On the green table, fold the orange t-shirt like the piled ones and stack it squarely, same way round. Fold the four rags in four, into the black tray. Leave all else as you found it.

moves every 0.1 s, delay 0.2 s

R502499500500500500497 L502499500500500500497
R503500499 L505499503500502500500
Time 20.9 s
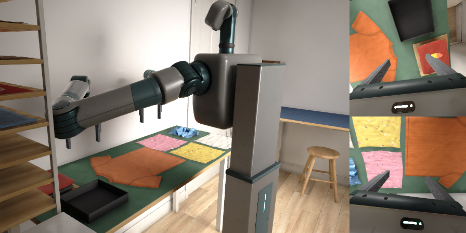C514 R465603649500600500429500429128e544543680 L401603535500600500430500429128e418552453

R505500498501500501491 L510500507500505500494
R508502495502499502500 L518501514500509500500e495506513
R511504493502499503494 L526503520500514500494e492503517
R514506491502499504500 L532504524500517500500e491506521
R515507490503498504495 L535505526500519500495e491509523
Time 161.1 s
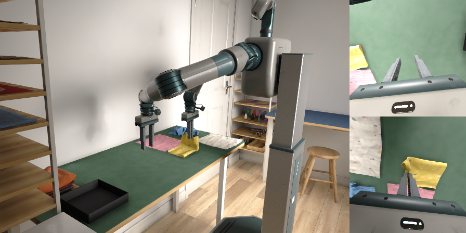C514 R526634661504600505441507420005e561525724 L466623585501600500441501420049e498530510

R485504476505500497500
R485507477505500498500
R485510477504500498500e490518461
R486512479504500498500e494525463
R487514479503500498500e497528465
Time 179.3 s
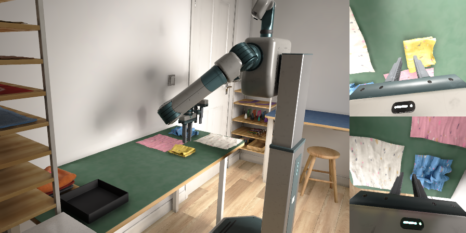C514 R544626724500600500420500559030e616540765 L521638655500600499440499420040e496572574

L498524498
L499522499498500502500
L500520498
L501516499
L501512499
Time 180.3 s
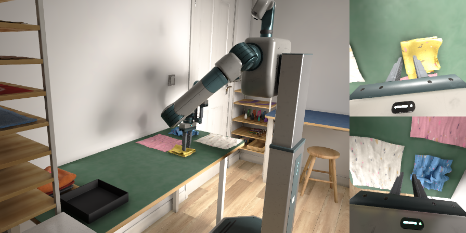C514 R544626724500600500420500559030e616540765 L521651654495600494441492420037e500577577

L499499499499500501495
L499499498498500502490e498497506
L498499497497500502500
L498499496497500503494
L498499495497500503500
L498499495497500503495
L498499495496500502500
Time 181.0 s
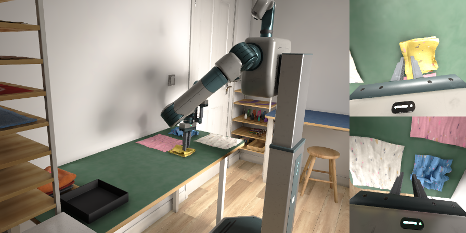C514 R544626724500600500420500559030e616540765 L520651654493599491441489420021e500576578

L498500496496500502494
L498500495496500502500
L498500495497500502494
L498499495497500503494
L498500495497500503495
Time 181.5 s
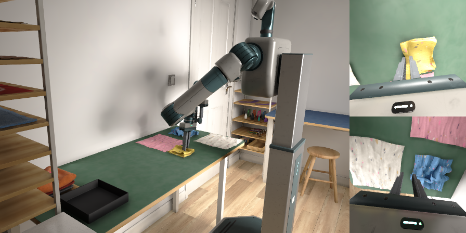C514 R544626724500600500420500559030e616540765 L519651652490599487441484421012e500576580

L498500496497500502495
L499500497498500501495
hold
hold
L500500499
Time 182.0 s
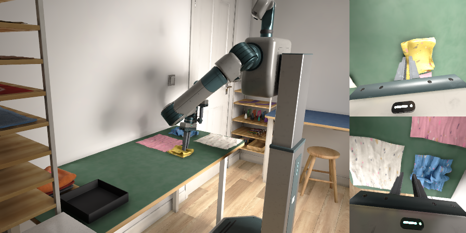C514 R544626724500600500420500559030e616540765 L518651651487598483442479421009e500576582

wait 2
L500491498
L500480497
L499466495499500501500e487485501
L498455493e477471504
L494449485e465454502
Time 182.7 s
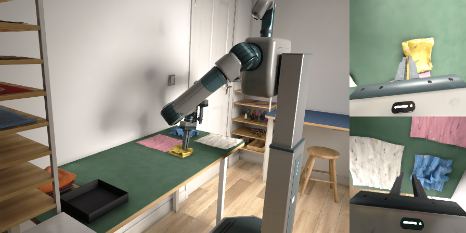C514 R544626724500600500420500559030e616540765 L518648650487598483442478422008e500575582

L489447477498500501500e459442496
L484451468e463444484
L480456461498499500500e469447474
L478465457498499500500e475452466
L477472456e482459461
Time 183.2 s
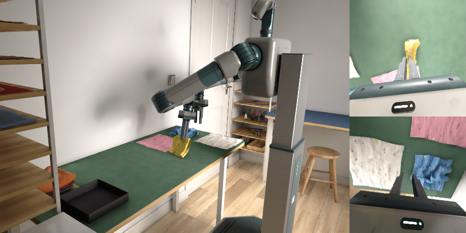C514 R544626724500600500420500559030e616540765 L514630644485597482442476422008e488560581

L476479455e488467456
R501499499 L475482453e494472452
L473485451499500501500
L472486449498500501500
L471488447
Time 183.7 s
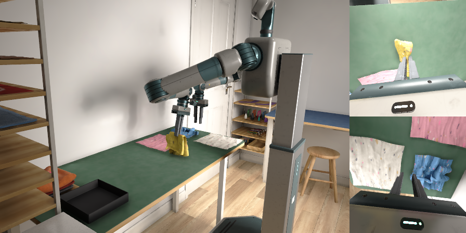C514 R544626724500600500420500559030e616540765 L504620627485597480443475422008e481545566

L470489447
L469491446499500501500
L469492446499500501500
L470493446
L470494447499500501500
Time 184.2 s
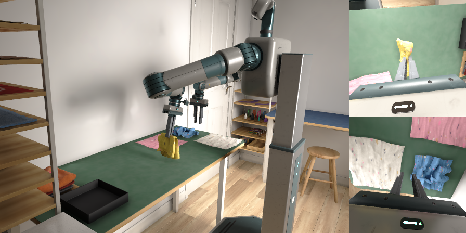C514 R544625724500600500420500559030e616540765 L492616608484596479443474422008e482535543

L470495447498500501500
L470496448498500502500
L471497448
L471497448498500502500
L471497448
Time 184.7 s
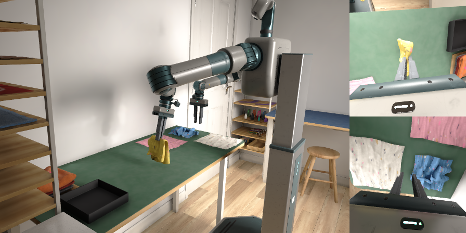C514 R544625724500600500420500559030e616540765 L479614588483596477443472423008e488527523

L471497448
L471497449499500501500
L471497449498500502500
L471497449
L471497448
